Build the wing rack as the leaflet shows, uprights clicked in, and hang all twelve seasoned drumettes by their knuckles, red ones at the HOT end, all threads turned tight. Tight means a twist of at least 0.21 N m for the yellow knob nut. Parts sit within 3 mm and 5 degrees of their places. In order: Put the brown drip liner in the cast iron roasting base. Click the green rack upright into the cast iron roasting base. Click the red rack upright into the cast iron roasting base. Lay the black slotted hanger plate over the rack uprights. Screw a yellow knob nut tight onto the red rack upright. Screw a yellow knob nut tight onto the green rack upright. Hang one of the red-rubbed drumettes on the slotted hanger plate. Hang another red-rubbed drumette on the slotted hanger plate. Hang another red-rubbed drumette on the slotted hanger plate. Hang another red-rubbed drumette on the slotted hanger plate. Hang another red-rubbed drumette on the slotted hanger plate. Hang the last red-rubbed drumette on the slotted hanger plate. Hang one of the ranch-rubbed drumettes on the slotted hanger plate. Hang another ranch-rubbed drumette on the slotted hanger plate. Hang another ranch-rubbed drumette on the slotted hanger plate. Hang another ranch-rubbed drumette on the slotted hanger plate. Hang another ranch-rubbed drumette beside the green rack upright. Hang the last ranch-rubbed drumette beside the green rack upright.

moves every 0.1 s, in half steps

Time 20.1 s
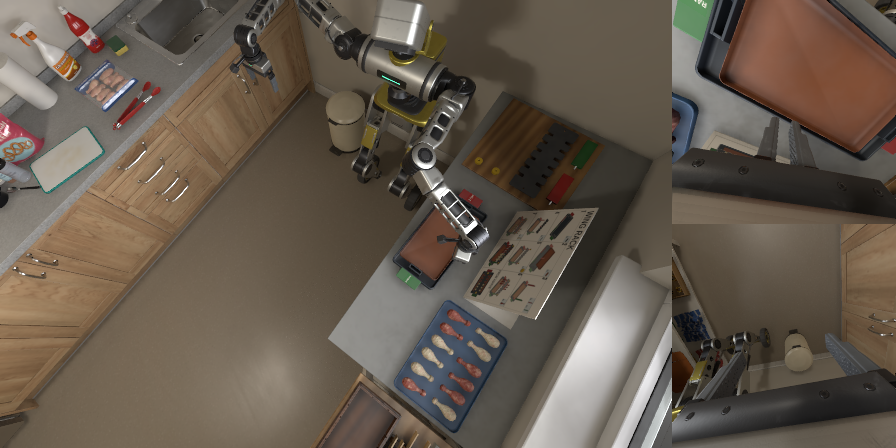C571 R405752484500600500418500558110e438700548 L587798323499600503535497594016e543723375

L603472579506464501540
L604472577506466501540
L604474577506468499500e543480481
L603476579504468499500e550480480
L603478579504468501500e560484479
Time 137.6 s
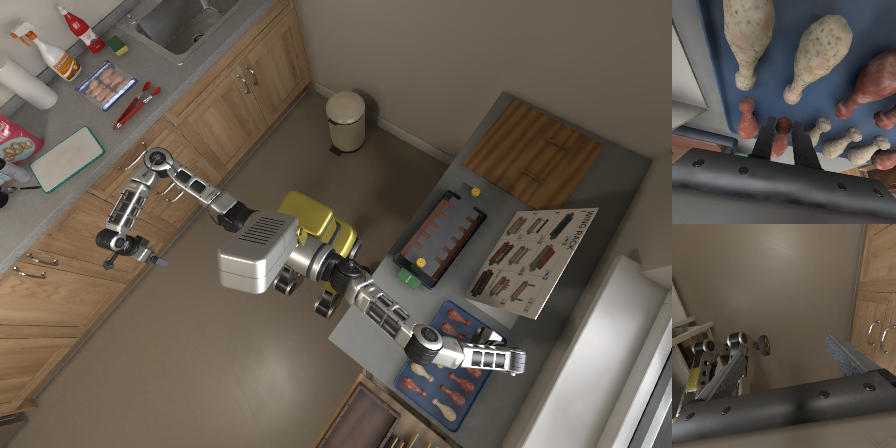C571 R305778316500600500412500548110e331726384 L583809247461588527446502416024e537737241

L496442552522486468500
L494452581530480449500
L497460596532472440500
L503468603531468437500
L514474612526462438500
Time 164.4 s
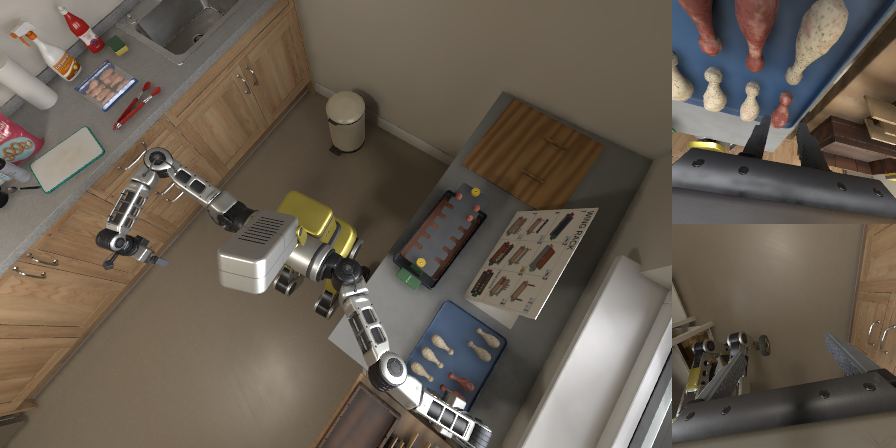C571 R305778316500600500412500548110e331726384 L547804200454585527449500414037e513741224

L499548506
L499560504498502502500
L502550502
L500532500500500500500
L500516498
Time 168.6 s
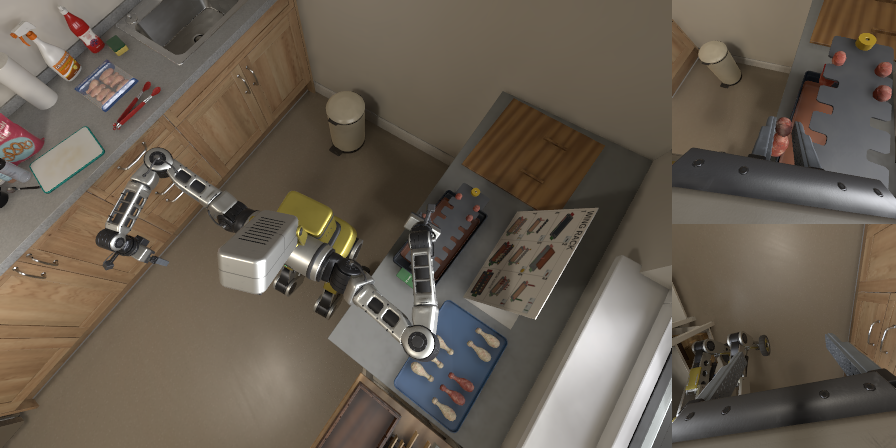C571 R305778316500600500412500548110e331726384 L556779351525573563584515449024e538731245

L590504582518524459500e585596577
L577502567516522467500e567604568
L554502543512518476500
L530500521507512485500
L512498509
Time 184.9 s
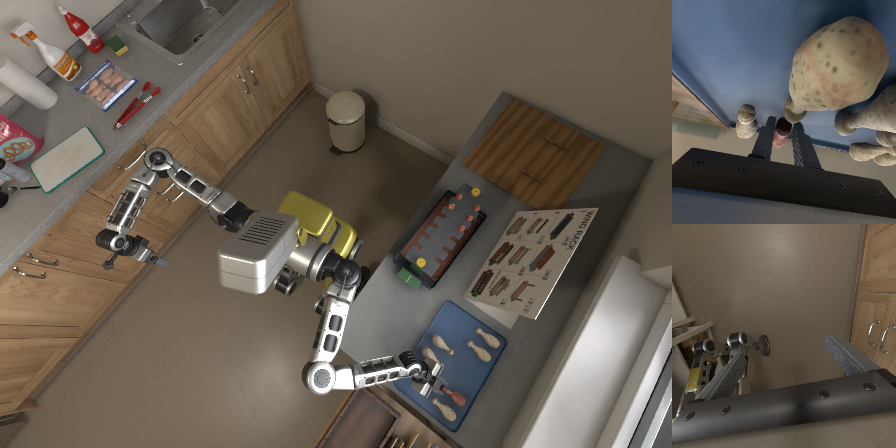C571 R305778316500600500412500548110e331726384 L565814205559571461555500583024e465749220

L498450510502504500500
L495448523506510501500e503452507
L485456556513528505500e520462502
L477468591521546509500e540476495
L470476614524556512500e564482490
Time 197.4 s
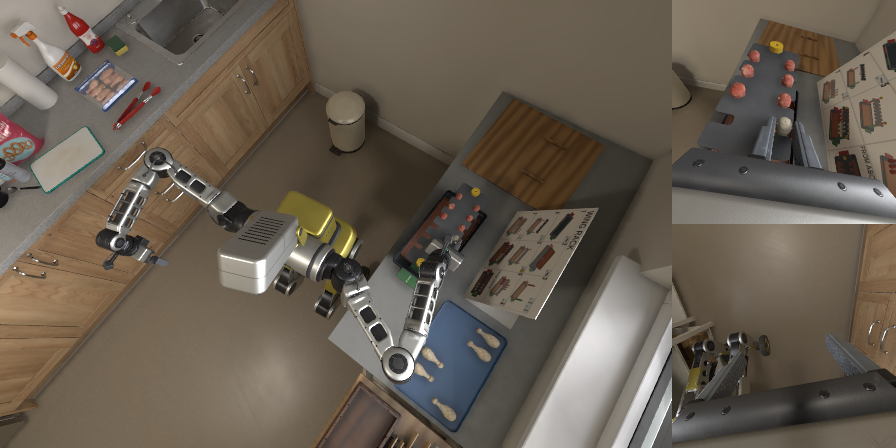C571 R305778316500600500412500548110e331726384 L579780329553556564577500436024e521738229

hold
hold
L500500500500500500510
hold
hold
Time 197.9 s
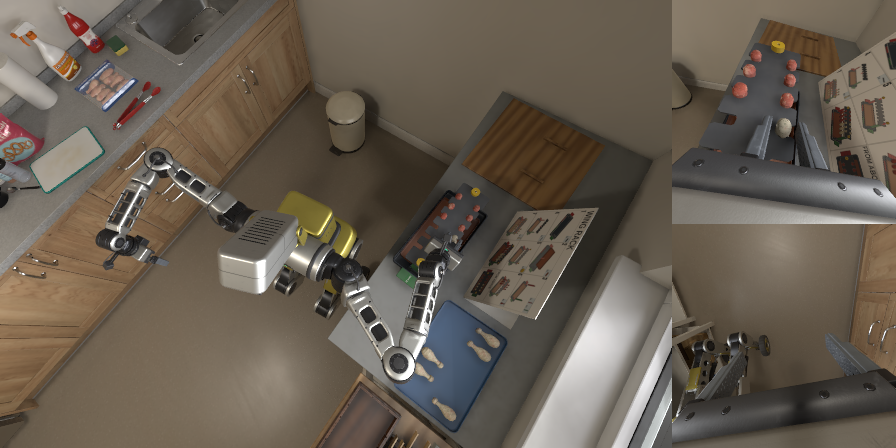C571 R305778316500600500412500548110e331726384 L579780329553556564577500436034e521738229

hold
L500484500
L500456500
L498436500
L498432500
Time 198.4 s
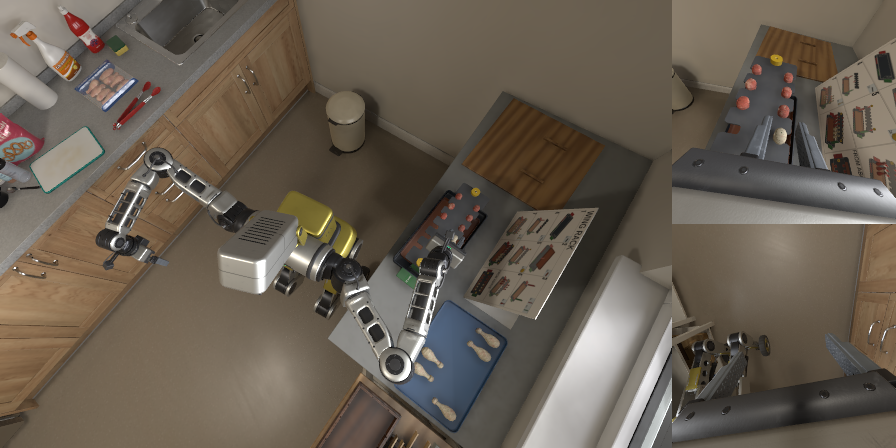C571 R305778316500600500412500548110e331726384 L578770329553556564577500436034e520736229

L500448500
L500476500
hold
hold
B501500495
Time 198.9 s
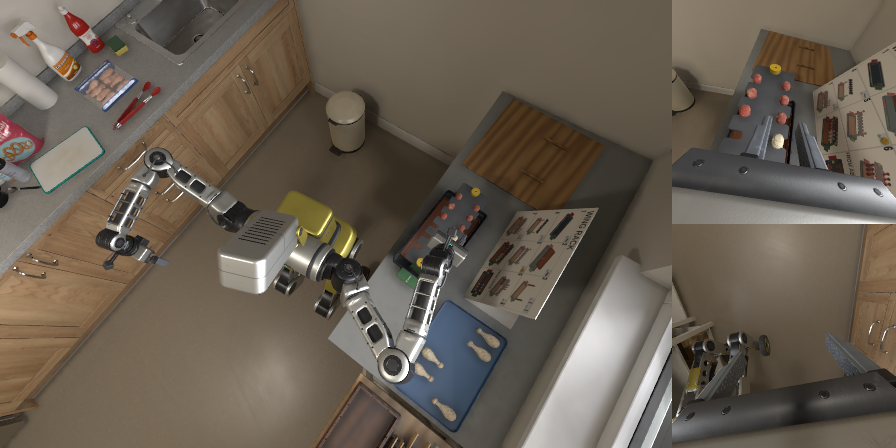C571 R305778317500600500412500548110e331726384 L578765329553556563577500436034e519735229

B505500481
B511500463
R498502502 B516499451
B516499451
L500500498 B513500461
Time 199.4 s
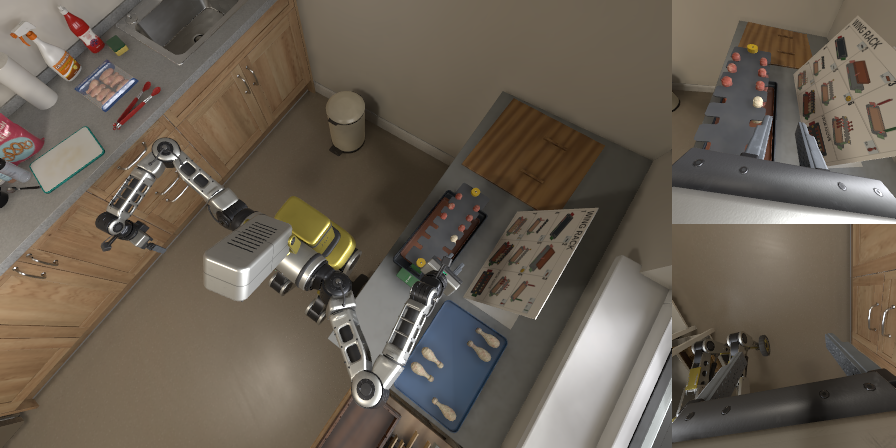C571 R301778332500600500420500560110e336726393 L573765303562556555567500425034e502735214

R502498500 B507500479
R502498498 L502500500 B507500495
L501500504 B518500501
B535500501
B547500499
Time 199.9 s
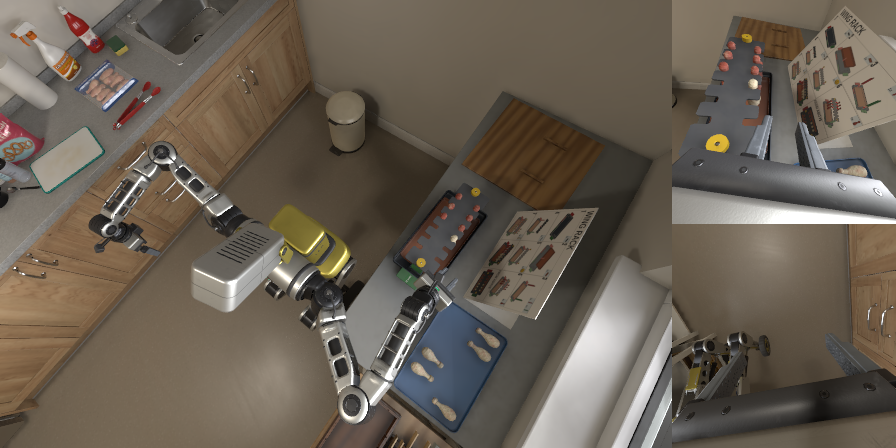C571 R294778326500600500422500562110e333726390 L566765292563556554565500424034e492735205

B549500499
R500500500 B543500499
B530500500
B514500500
hold
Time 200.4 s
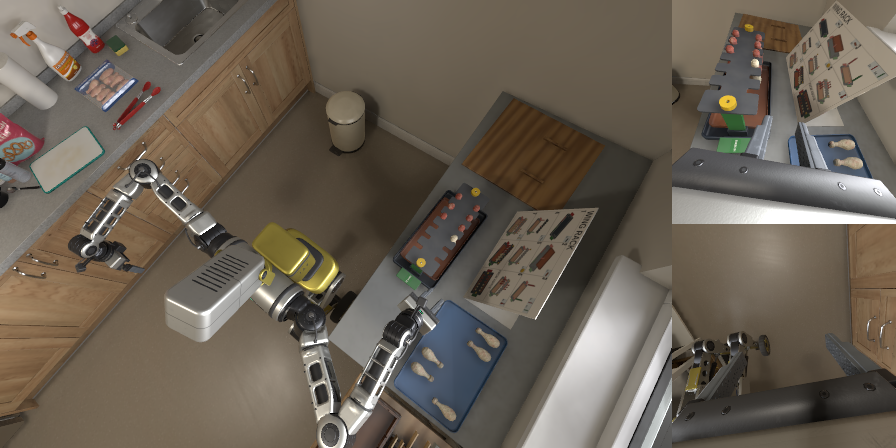C571 R283778312500600500422500562110e321726374 L555765278563556554565500424034e480735189

hold
hold
hold
hold
L502506492504502509503
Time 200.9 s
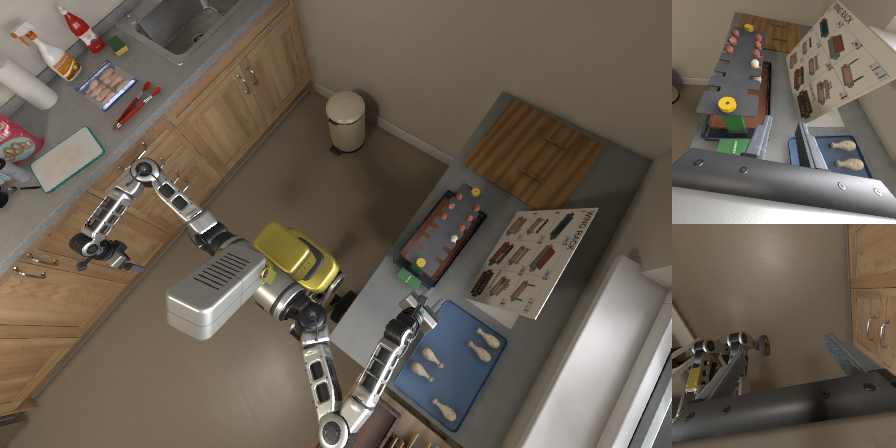C571 R284778313500600500422500562110e321726375 L556766279563556554565501424034e480735190

L502514480510506521500
L506528464516512537500
L509540451523518552500
L511544443523522563500
L510546439519524568500
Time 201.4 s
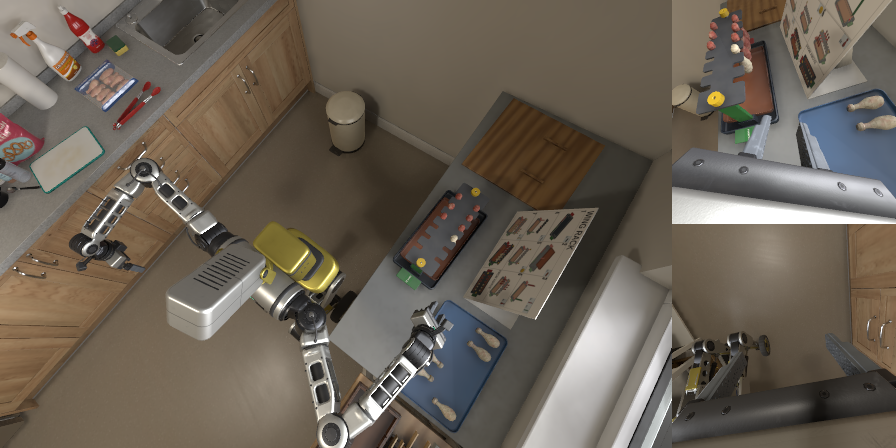C571 R284778313500600500422500562110e321726375 L558775267543571556543539419037e479738189

L508548436517526569500
L509548434513526569500
L509548432507526569500
L511548433501526570500
L509548432494528570500
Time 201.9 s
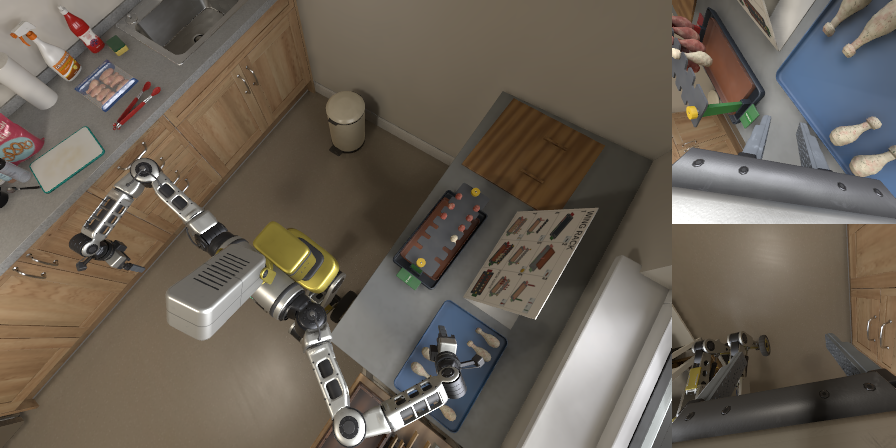C571 R284778313500600500422500562110e321726375 L561788248505583556488556418037e488739192

L507546432488528569500
L507544432483530568500
L507544432477530565500
L505542433472528559500
L503538439472526553500
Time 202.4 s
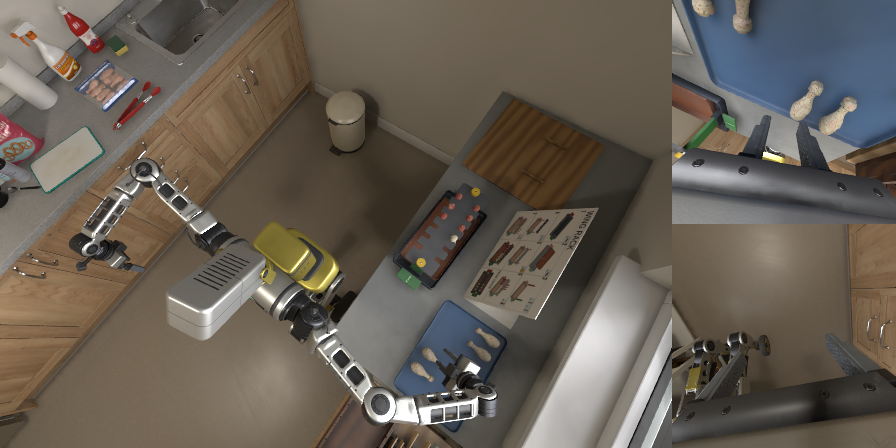C571 R284778313500600500422500562110e321726375 L562799230467584544441518421037e507743203

L502528455477520540500
L502518472482512525500
L501508486489506512500
hold
L500500498
hold
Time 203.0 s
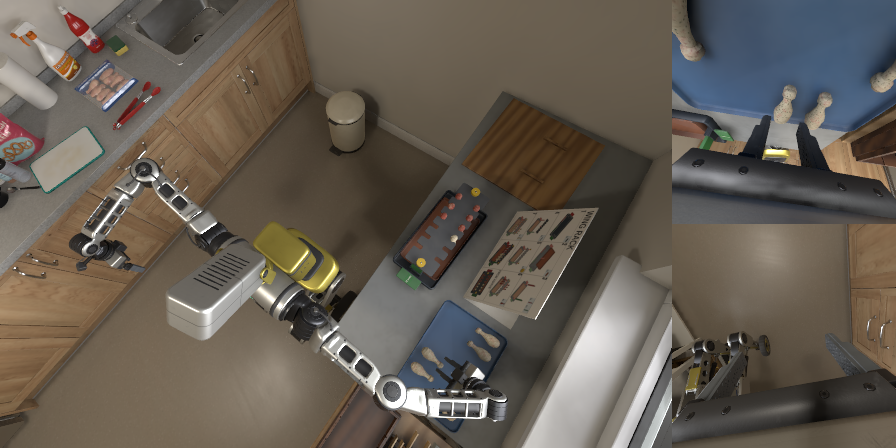C571 R284778313500600500422500562110e321726375 L563803225457582538433500426037e515750210

L500502498
L505514497497500495500
L508528494494502492500
L506546493495502493500
L503558495
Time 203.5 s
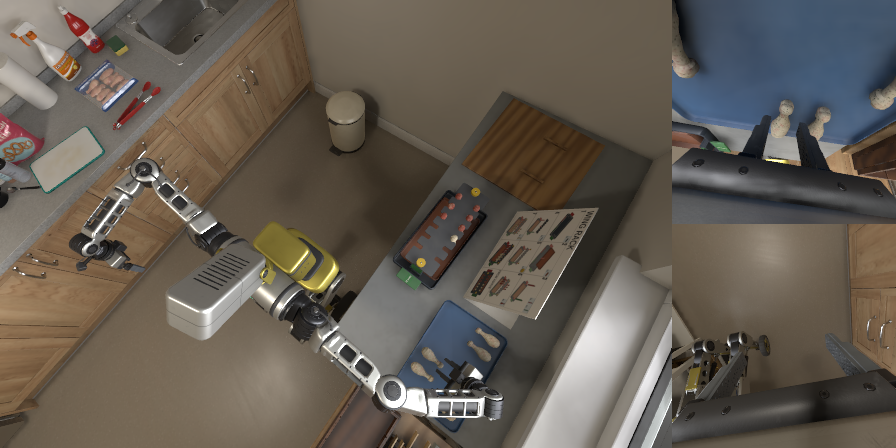C571 R284778313500600500422500562110e321726375 L564810223461585536433500426037e514750210

L502552498498500498500
L502534500
L500516500
hold
hold
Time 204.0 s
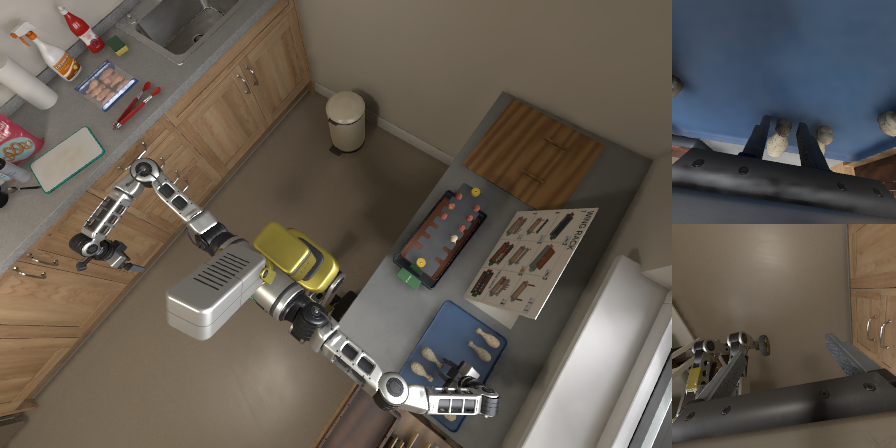C571 R284778313500600500422500562110e321726375 L564817223462585536432501426037e515752211

L498498500500500500463
hold
L500500500
hold
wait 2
L500482502
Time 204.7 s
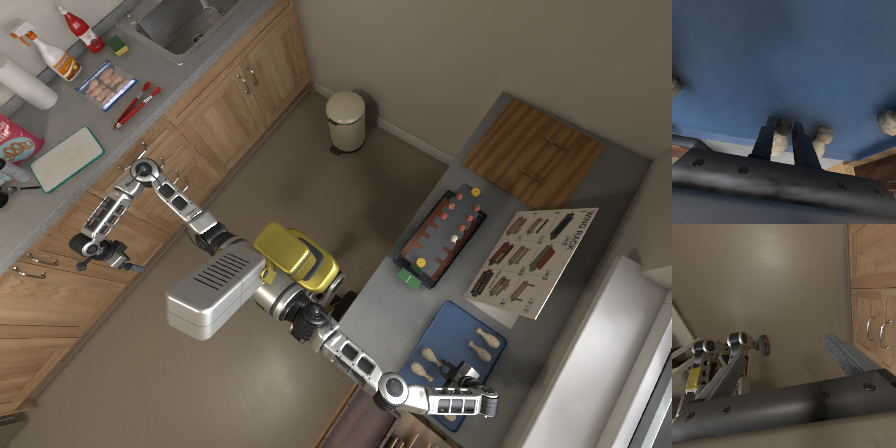C571 R284778313500600500422500562110e321726375 L564817223462585536432501426024e515752211

L500464502
L496448507500498498500
L493442521505494495500
L481442549509486488500
L468446579515478481500
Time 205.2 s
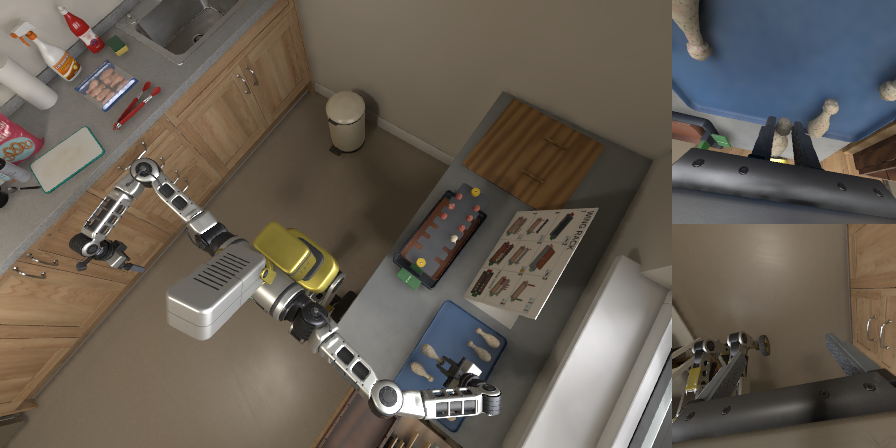C571 R284778313500600500422500562110e321726375 L562804229464586536437506423024e510745206

L459450599516472473500
L457456609519470469500
L456458613519470469500
L456458613518470467500
L456458615518468467500e484502488
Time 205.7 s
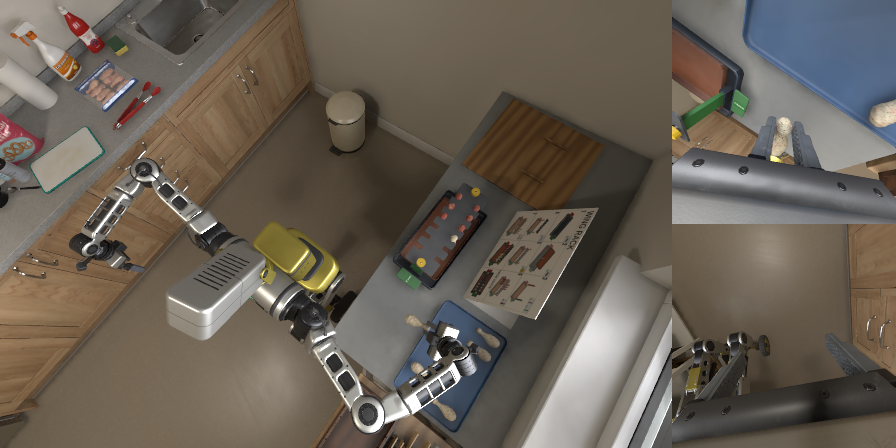C571 R284778313500600500422500562110e321726375 L550791257478588541466533412024e500738199

L456458615516468465500e497512495
L456460615514468464500
L457462615515470462500
L461462616515470460500
L463464619513470460500
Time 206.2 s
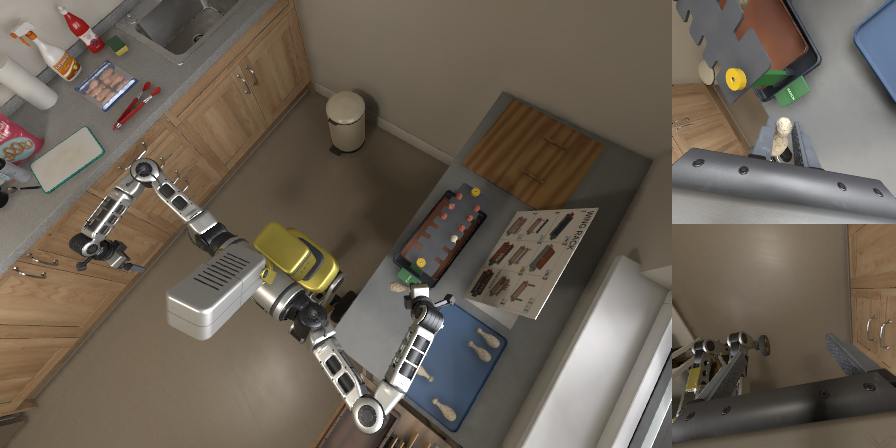C571 R284778313500600500422500562110e321726375 L538781289496587549507549413024e503742200

L473468621510470457500
L484472624509472453500
L501480623507474450500
L517488623506474446500
L541498616505476440500e553556608
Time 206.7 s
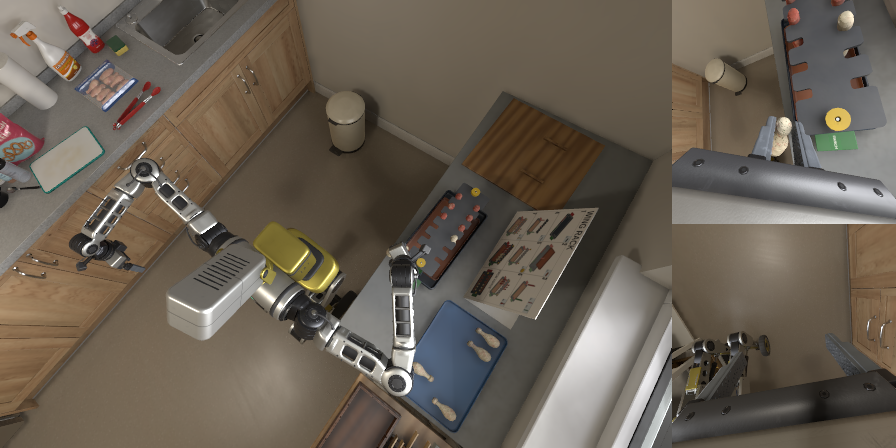C571 R284778313500600500422500562110e321726375 L536774322520580557550542424024e524758224

L564510607503478433500
L579520594501480433500
L583526578500484436500
L566522554499488451500
L544516532497494469500
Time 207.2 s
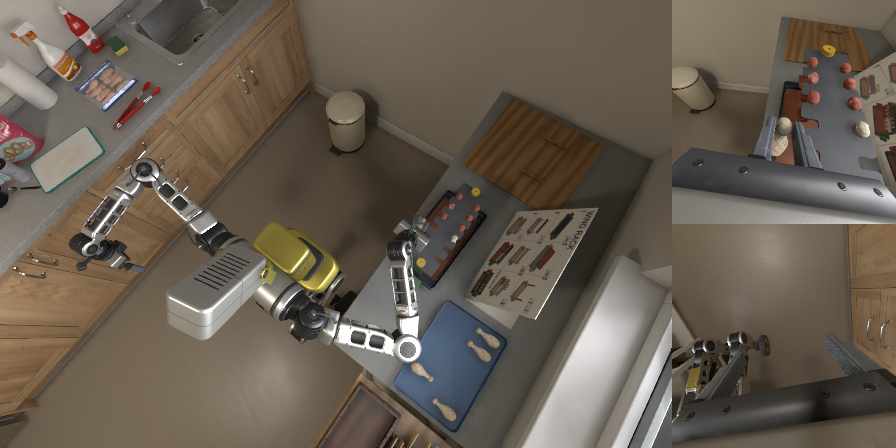C571 R284778313500600500422500562110e321726375 L553778346549559564576506436024e529768242

L526510514498498483500
hold
hold
hold
hold
hold
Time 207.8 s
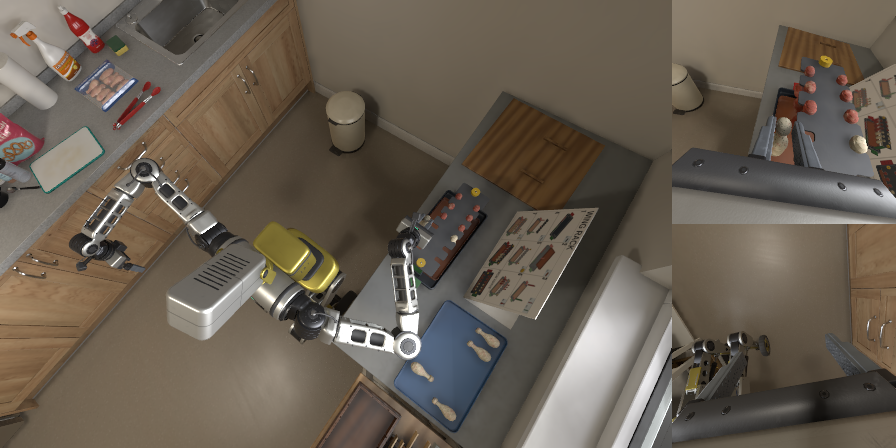C571 R284778313500600500422500562110e321726375 L557779348553556564577500436024e529769243

L510500490
L520500482
L526500475500500502500
L529502474
L525502479
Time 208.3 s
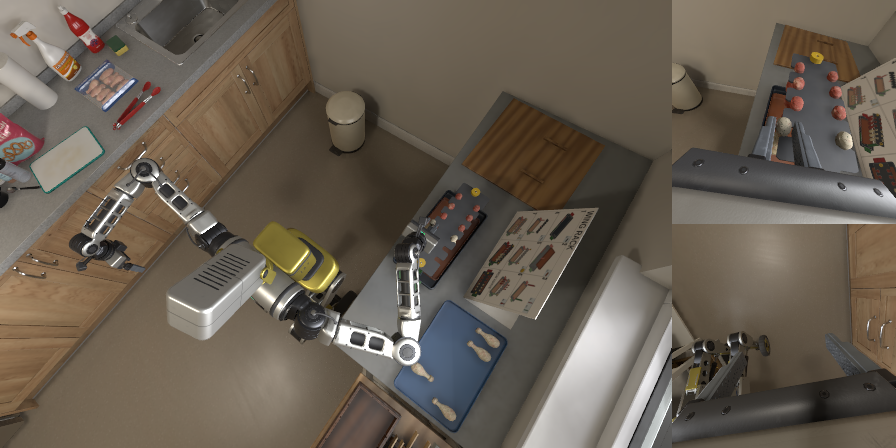C571 R284778313500600500422500562110e321726375 L562780343552556564577500436024e528767238

L518504484
hold
hold
L500500500
hold
L500500500500500500510
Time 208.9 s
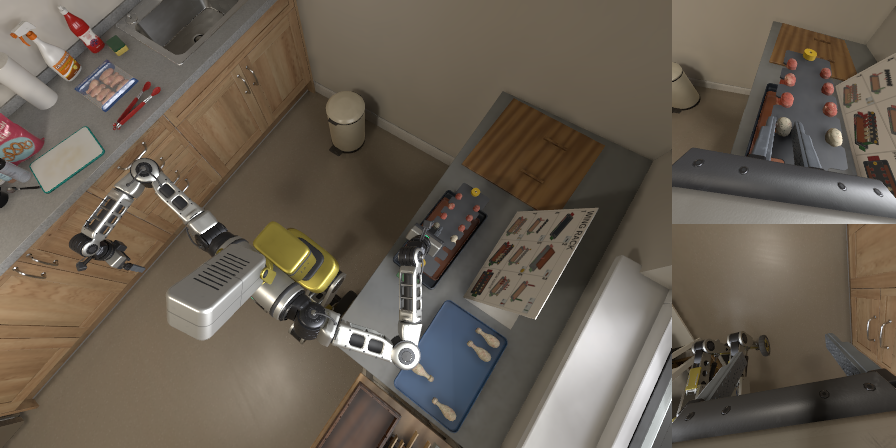C571 R284778313500600500422500562110e321726375 L564780341553556564577500436024e528766236

hold
L500498500
L500484500
L500470498
L505464489495498497500
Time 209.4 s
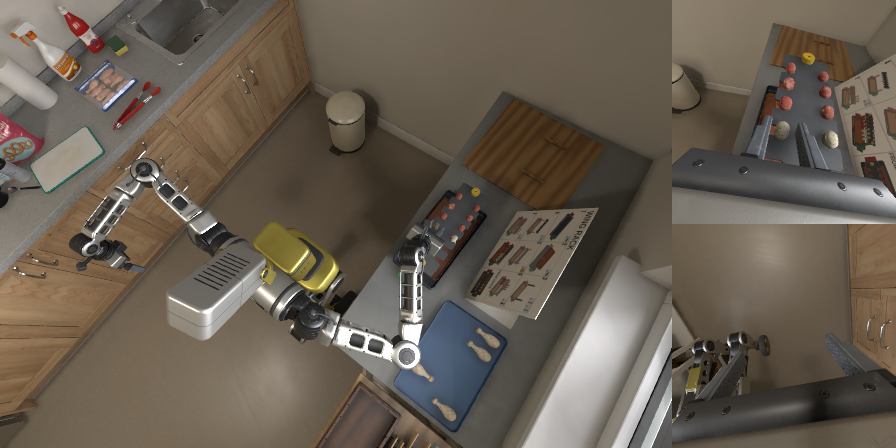C571 R284778313500600500422500562110e321726375 L564777341553556564577500436034e528765236

L510468474484496490500
L521476441465492482500
L532486413448488476503
L539496398438484474500
L538506394434482475500
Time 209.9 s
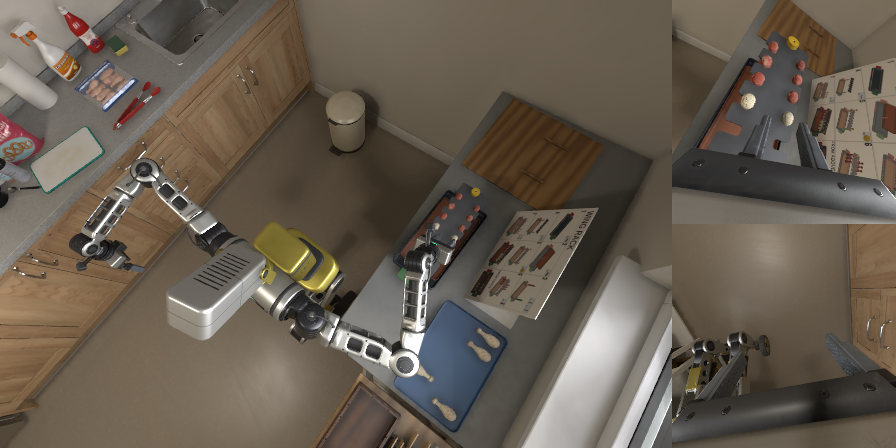C571 R284778313500600500422500562110e321726375 L570771326558565550579470447037e527759231

L537516391433480479500
L535522391432476483500
L533528391429474486500
L531534392431474488500
L529542392430472492500
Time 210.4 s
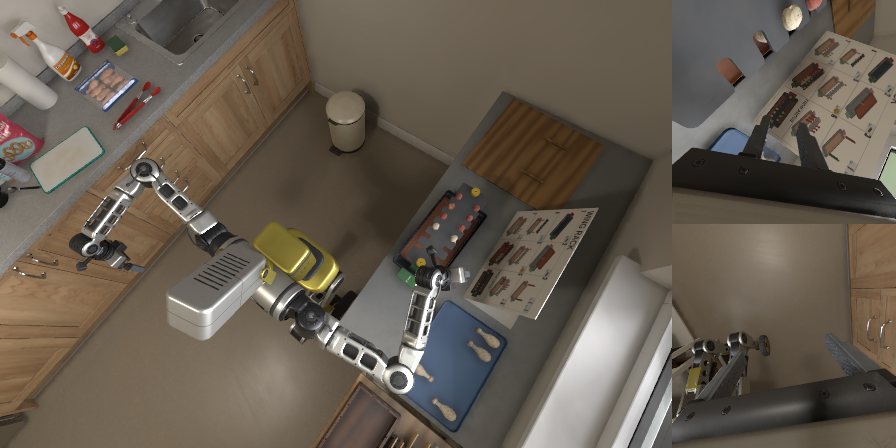C571 R284778313500600500422500562110e321726375 L581778294564576514576435502037e522755220

L529544392431472497500
L527548391432470503500
L522552392431470507500
L523552390432470509500
L523552390434470512500
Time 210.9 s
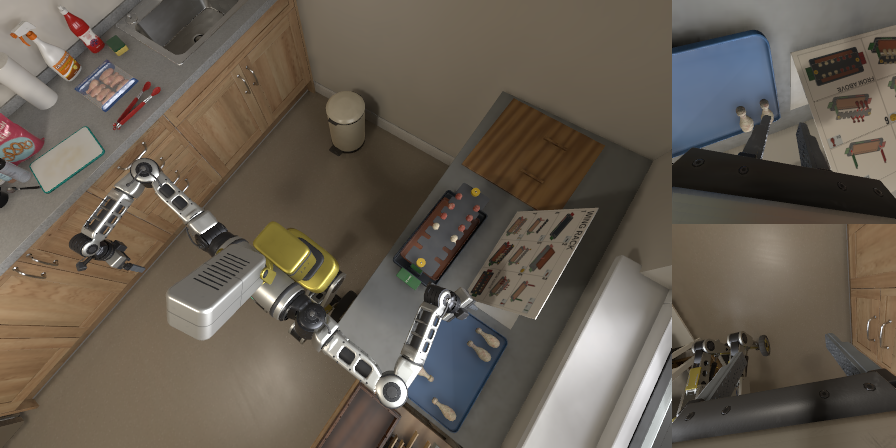C571 R284778313500600500422500562110e321726375 L588792264563576482568458560037e516752212

L520552394437472515500
L518546404445476516500
L512534429460482515500
L508522457473488510500
L504510480
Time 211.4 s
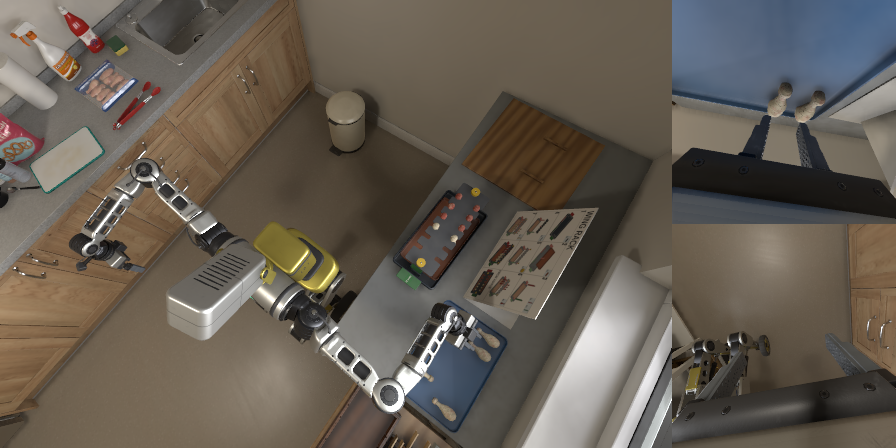C571 R284778313500600500422500562110e321726375 L592802242559571461556499583037e513750209

L501502494496500501500
hold
L500500502500500500500
L500502502
L498512502502506500500
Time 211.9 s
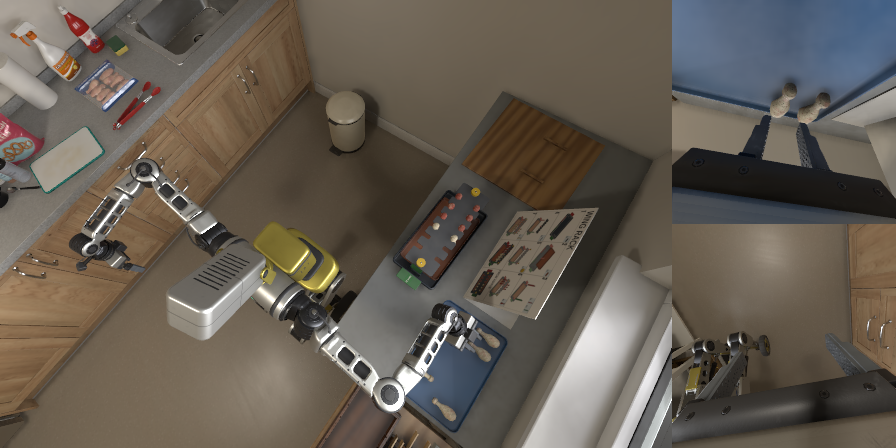C571 R284778313500600500422500562110e321726375 L592803241559570460556500583037e514751209

L497526503502510500500
L498546502500508500500
L498560502500504500500
L500552500
L500534500
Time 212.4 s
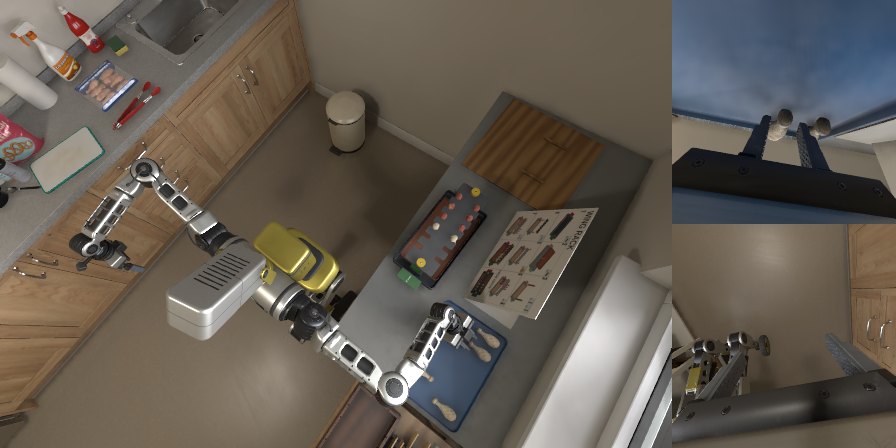C571 R284778313500600500422500562110e321726375 L592814241556571457560500580037e516754212

L498516500
L498504500500502500495
hold
L498498498500502500500
L498500498500504500500
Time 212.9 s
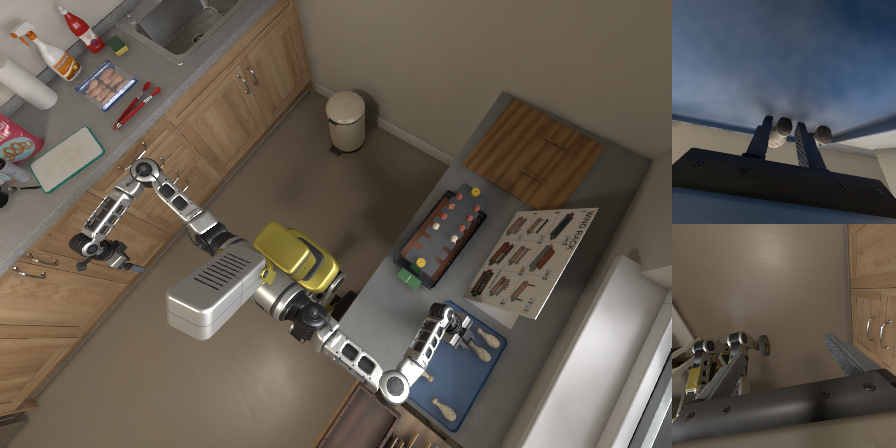C571 R284778313500600500422500562110e321726375 L591816241556571457561500579032e517754212

L498500498
hold
L498500500500500500468
L500500500
hold
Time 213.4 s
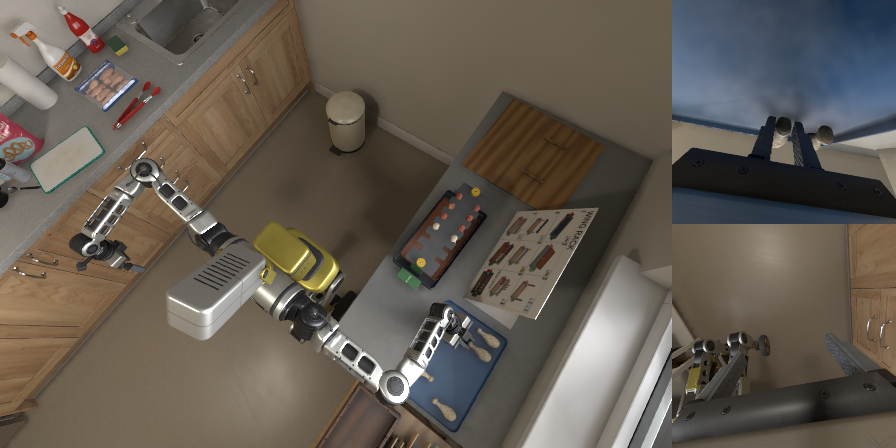C571 R284778313500600500422500562110e321726375 L591817241555571456562500578024e517754213

hold
hold
hold
L500482500
L500460502502500498500
L496440509509504496500
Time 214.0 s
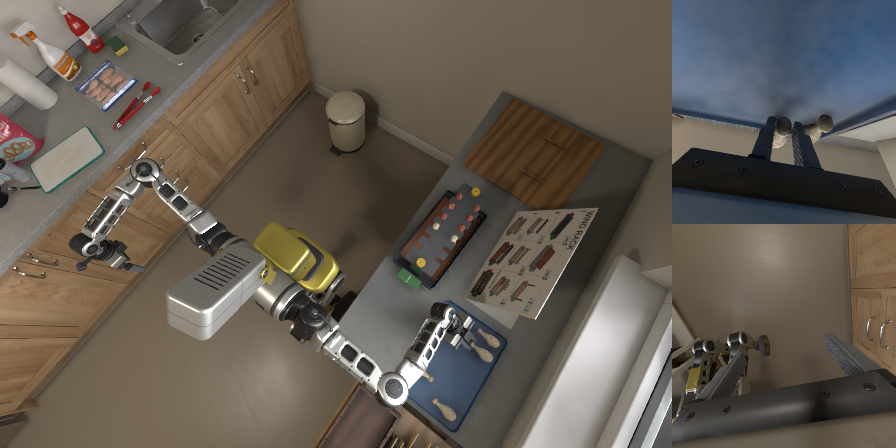C571 R284778313500600500422500562110e321726375 L591811241556571457563498578024e516753212

L495434523518508494500
L490440545538518488500
L485450566555526482500
L482458580566532482500
L481462582569534487500
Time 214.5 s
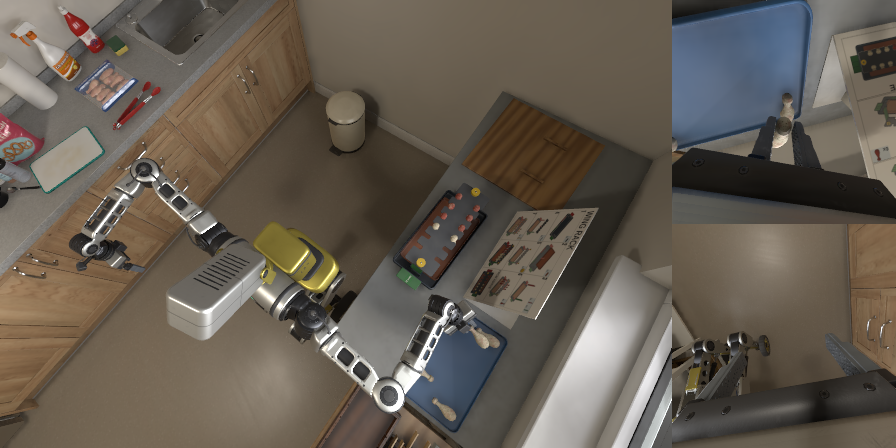C571 R284778313500600500422500562110e321726375 L587796257558579479575459552024e514751209

L481462582569534493500
L481462582568534497500
L483462584570536499500
L484464587569536503500
L486466587570534510500
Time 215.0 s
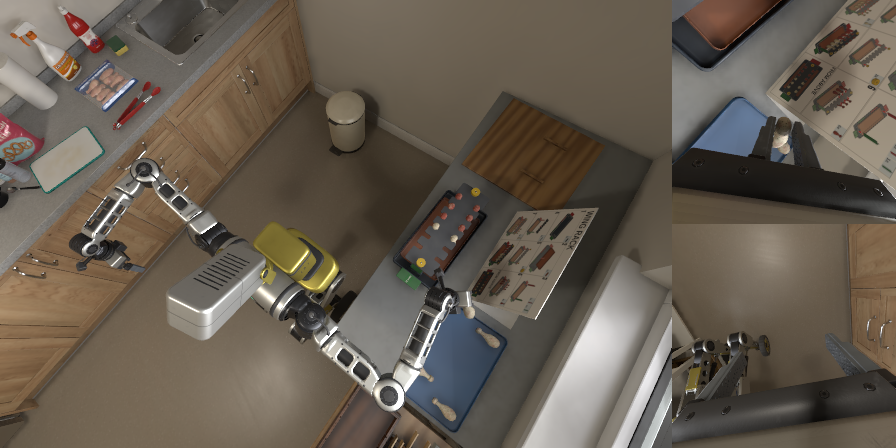C571 R284778313500600500422500562110e321726375 L582786280556582513583445491024e515752211

L490468588571532514500
L491472592570530516500
L491478596570528518500
L490484598567526519500
L489490592563522520500
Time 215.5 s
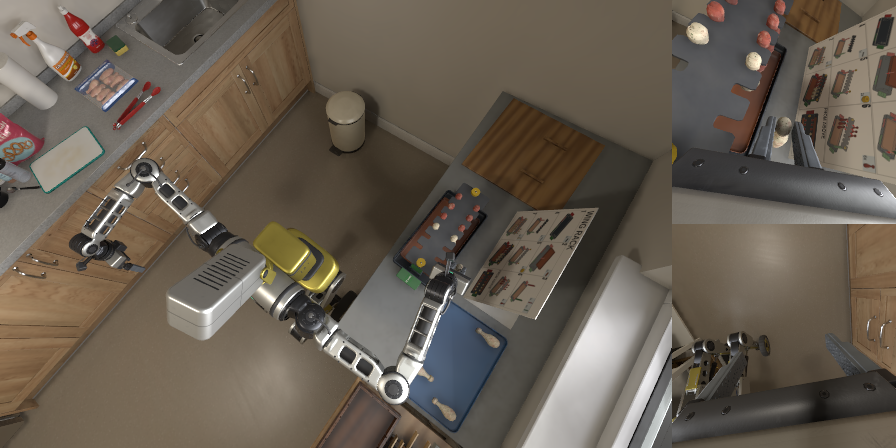C571 R284778313500600500422500562110e321726375 L579780306551571549580482443024e519754215

L492496570547516517500
L494500544530510511500
L497500522513504505500
L499500506504500501500
hold
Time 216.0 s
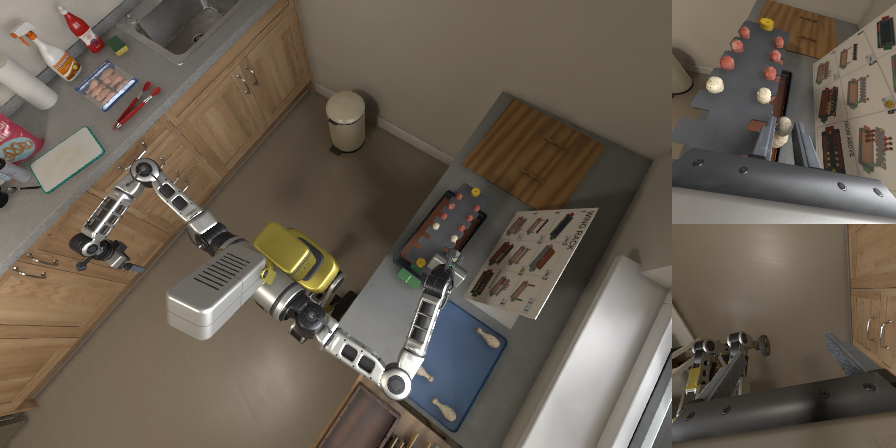C571 R284778313500600500422500562110e321726375 L578780314549564559577500436024e520755217

hold
L490500506
L480500514
L472500522
L470500524
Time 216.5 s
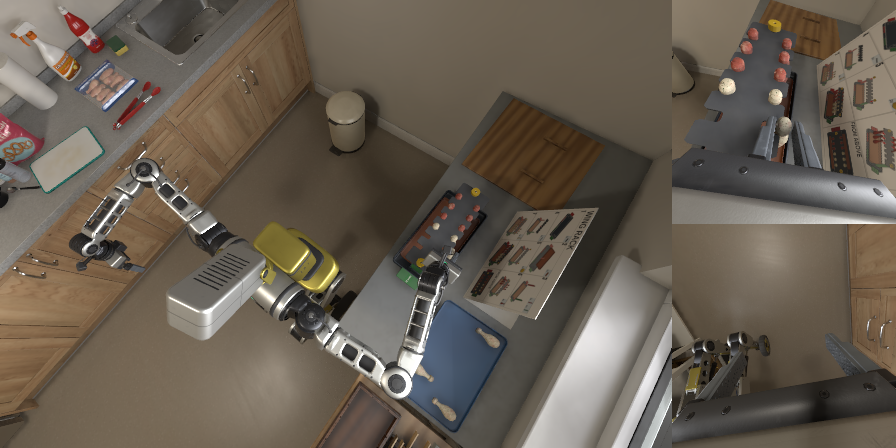C571 R284778313500600500422500562110e321726375 L574780318549564559577500436024e521755218

L475502519
L482504514
hold
hold
L500502500
hold
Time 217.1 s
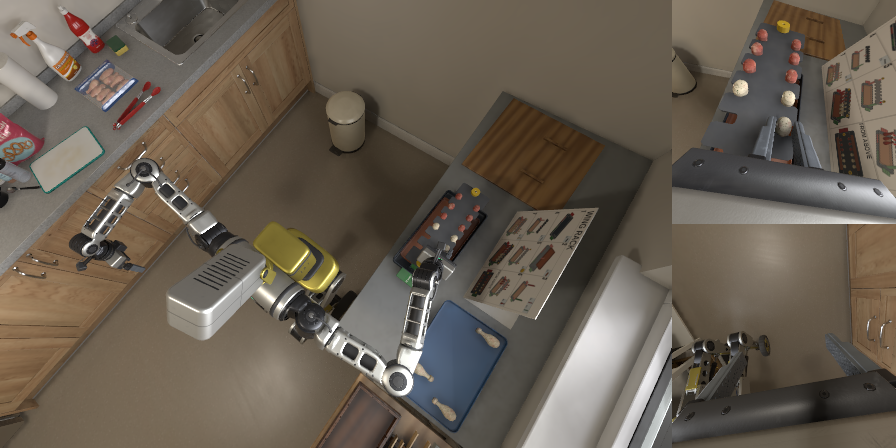C571 R284778313500600500422500562110e321726375 L571781320549564559577500436024e521756219

L500500500500500500510
hold
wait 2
L500498500
L500484500
L500470498498498500500
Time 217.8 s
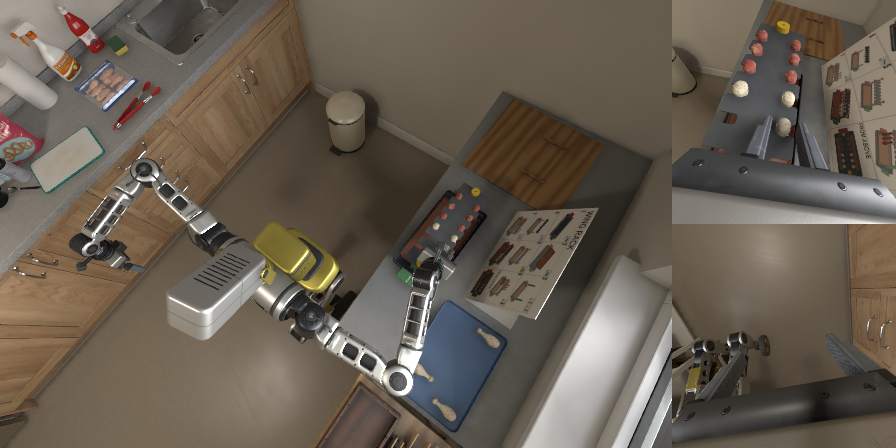C571 R284778313500600500422500562110e321726375 L571779320549564559577500436034e521756220

L502466490495498497500
L502470480487496493500
L508484455471488483500
L513498431456482476503
L517510418447476474500
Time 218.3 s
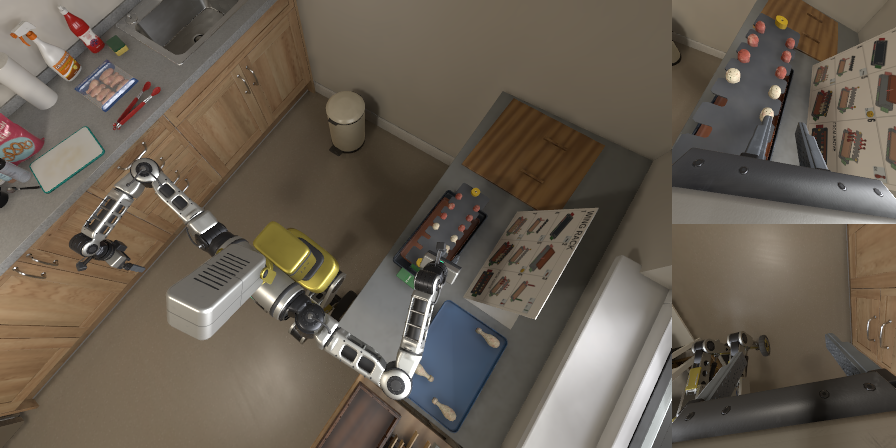C571 R284778313500600500422500562110e321726375 L573773311553569550581478446037e520754217

L518518412441474472500
L520526412436472475500
L523530415435472479500
L525534417436472483500
L525536417436470485500
